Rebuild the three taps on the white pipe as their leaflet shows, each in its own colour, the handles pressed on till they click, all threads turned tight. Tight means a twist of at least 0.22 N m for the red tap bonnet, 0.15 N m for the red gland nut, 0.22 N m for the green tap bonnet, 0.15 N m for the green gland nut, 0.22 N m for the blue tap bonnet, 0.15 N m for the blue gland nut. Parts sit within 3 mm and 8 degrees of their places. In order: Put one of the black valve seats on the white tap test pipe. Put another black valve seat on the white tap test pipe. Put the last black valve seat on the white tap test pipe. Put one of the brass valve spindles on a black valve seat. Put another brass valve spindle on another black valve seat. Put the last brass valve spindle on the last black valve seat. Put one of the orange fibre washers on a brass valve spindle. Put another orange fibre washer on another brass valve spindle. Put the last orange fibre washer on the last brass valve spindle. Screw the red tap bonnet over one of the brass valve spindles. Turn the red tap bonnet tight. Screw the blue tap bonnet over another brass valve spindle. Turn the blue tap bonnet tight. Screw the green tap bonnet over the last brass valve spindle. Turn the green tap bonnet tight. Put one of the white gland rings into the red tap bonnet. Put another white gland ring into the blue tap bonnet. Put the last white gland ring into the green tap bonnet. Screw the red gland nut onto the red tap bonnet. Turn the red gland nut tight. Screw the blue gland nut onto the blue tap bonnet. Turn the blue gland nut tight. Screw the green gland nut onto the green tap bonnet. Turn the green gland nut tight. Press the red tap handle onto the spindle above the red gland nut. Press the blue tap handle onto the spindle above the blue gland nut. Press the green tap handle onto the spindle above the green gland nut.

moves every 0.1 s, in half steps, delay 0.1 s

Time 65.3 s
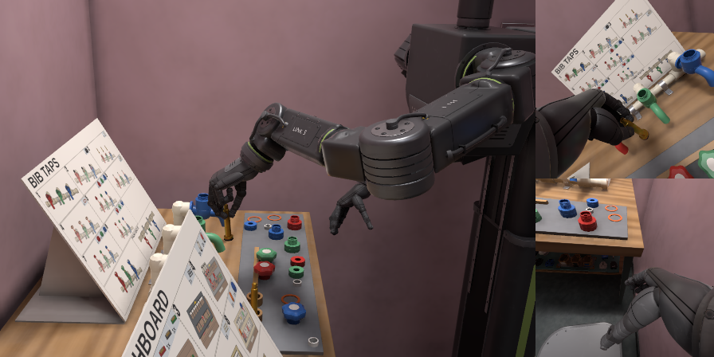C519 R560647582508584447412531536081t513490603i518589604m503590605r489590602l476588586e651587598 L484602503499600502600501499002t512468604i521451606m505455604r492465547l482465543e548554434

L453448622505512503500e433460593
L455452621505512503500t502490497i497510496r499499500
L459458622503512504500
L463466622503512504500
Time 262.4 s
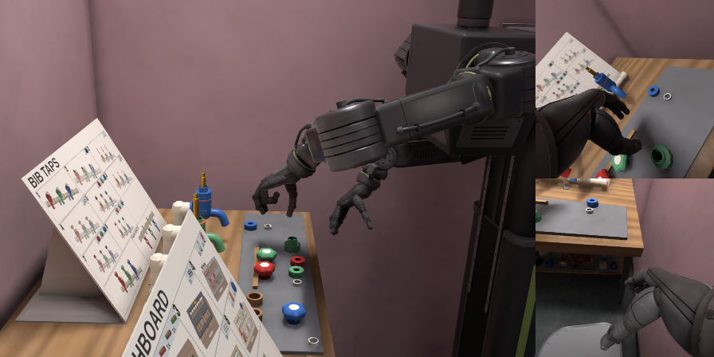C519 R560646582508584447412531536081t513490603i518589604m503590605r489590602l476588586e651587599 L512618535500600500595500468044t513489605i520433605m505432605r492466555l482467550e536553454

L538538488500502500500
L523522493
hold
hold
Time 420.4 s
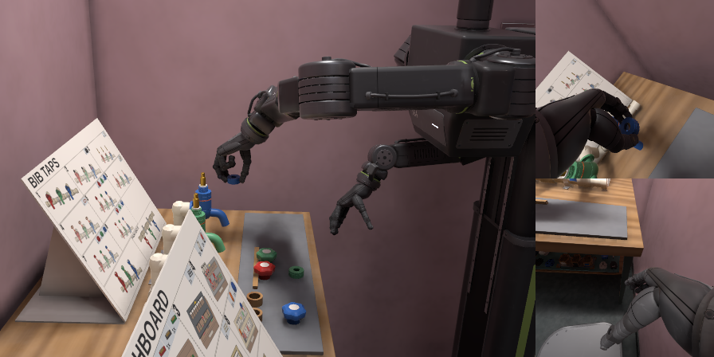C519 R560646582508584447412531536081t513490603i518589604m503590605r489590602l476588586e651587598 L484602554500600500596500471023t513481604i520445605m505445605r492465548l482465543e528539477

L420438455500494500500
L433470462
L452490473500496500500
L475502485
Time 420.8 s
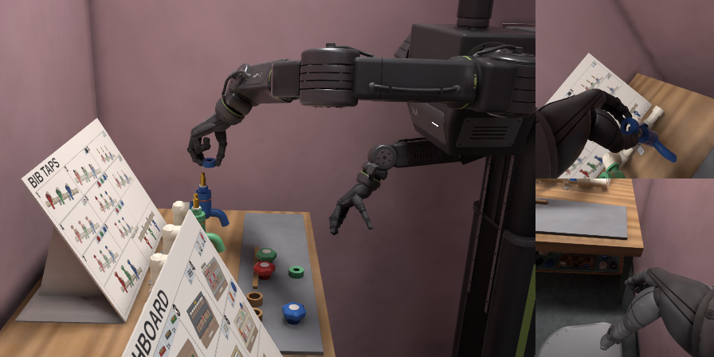C519 R560647582508584447412531536081t513490603i518589604m503590605r489590602l476588586e651587598 L471592547500600500597500474023t513481604i520445605m505445605r492465548l482465543e528534474

L490504492
hold
hold
hold
L502512500i498509497m500511495r500499499l500499499
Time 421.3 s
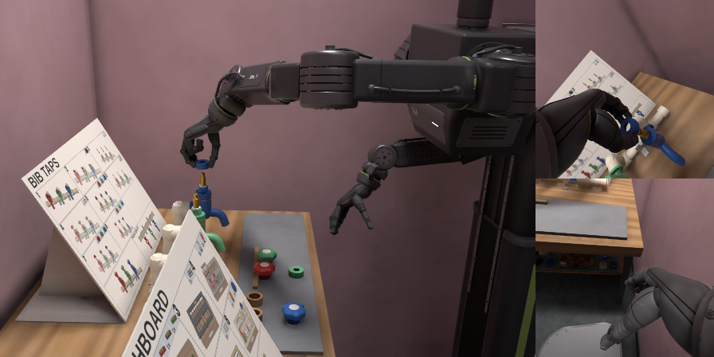C519 R560646582508584447412531536081t513490603i518589604m503590605r489590602l476588586e651587598 L469593546500600500597500475023t513481604i520445605m505445605r492465548l482465543e528534474

L502526502
L502540502e498518511
L502548500
L502544500
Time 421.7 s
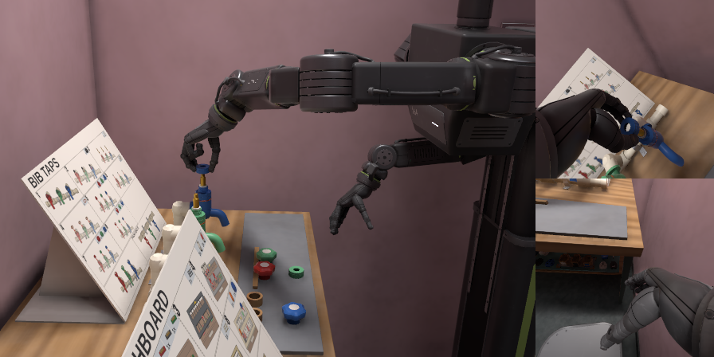C519 R560646582508584447412531536081t513490603i518589604m503590605r489590602l476588586e651587598 L469596546501600500597499475023t513481604i520445605m505445605r492464547l482465542e528536475

L502538500
L502526500
L502520500
hold
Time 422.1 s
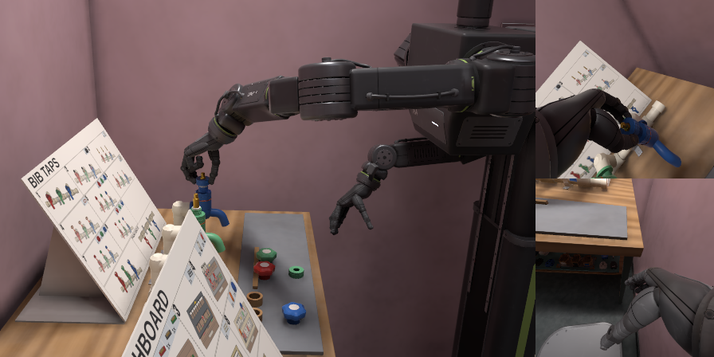C519 R560647582508584447412531536081t513490603i518589604m503590605r489590602l476588586e651587598 L468603546500600500597500475023t513481604i520445605m505445605r492464547l482465542e528540476

hold
hold
L502500500500540500500
L504500499500582500500
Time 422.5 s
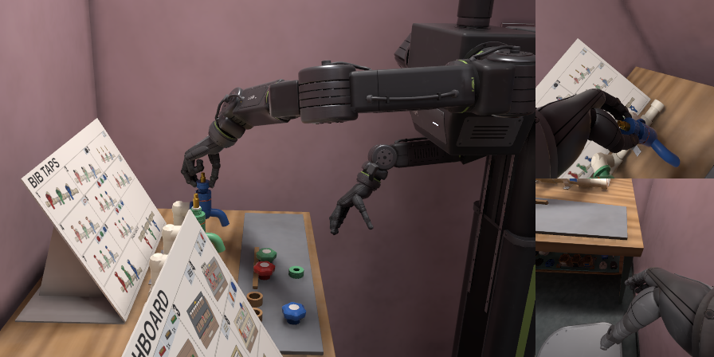C519 R560646582508584447412531536081t513490603i518589604m503590605r489590602l476588586e651587598 L469604546500600500597500475023t513481605i519446604m505446605r492464547l482465542e528541476

L504500499500612500500
L504500499502622502500
L504500499502626502500
L504500497502626502500
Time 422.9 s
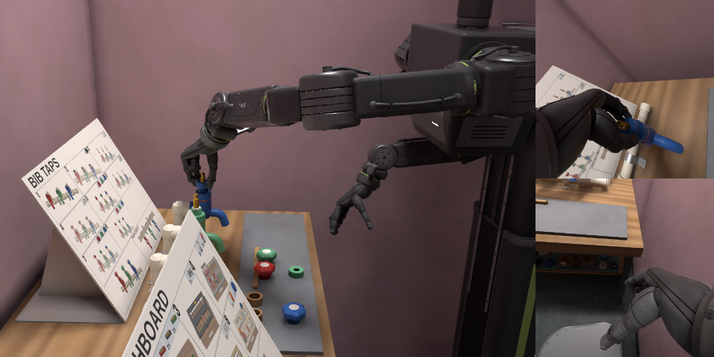C519 R560647582508584447412531536081t513490603i518589604m503590605r489590602l476588586e651587598 L469604546501600498572498431023t513481604i519445604m504445605r492464547l482464542e529543472

L504500497504620501500t499481495i499509498m501510496
L504500497504610499500
L504500497504596499500
L506500499504566499500
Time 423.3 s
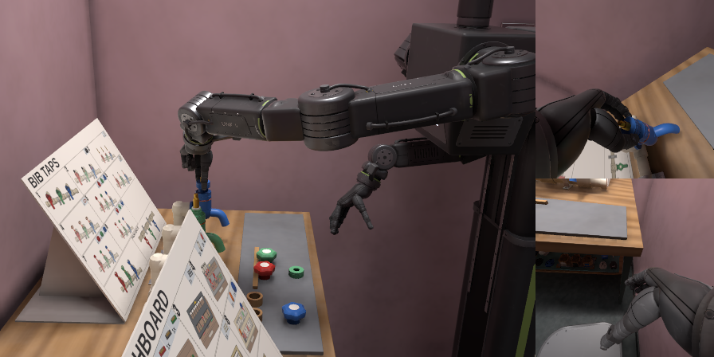C519 R560646582508584447412531536081t513490603i518589604m503590605r489590602l476588586e651587598 L469604546500600498514498401023t514481605i520444605m506445605r492464547l482464542e529551481

Lt498487497i498507498m499507498
Lt500496499i499502499m500502499
L502500498500496500500t501500500i500499500m500499500
L502500498498468500500t501501500i501498500
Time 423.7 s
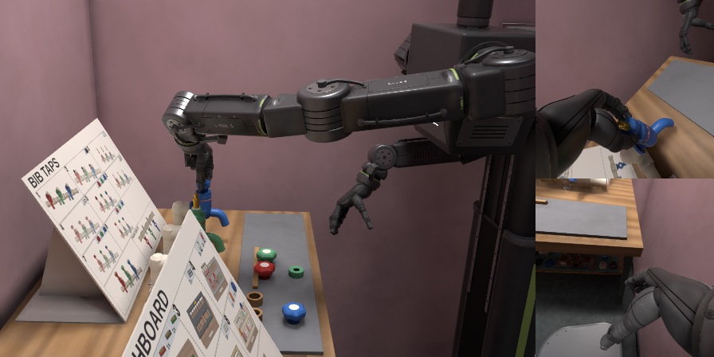C519 R560647582508584447412531536081t513490603i518589604m503590605r489590602l476588586e651587598 L469604546500600500486500401024t513481605i520444605m506444605r492464547l482464542e530550493

L502500498498438500500t501502500i500498500m500499500e495502395
L502500498500416500500t500502500i500497500m500498500
L504500497502398500500t500504500i500496500m500496500
L506498499502388502500t500503500
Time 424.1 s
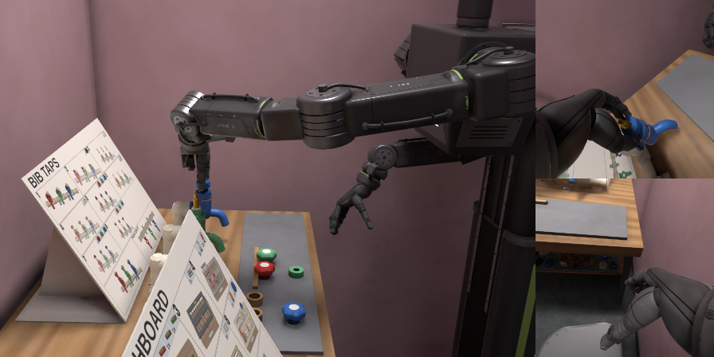C519 R560647582508584446412531536081t513490603i518589604m503590605r489590602l476588586e651587598 L468604546500600498506498400028t514483605i520442605m506443605r492464547l482464542e529551481

L506498501504380501500t500501500m500496500r500500501l500501501e498448451
L506498501504376501500t499499500r500502505l500502504e500470478
L502498502504372501500t499498500m499498500r500501504l501502506
L498496500503364504500r500502504
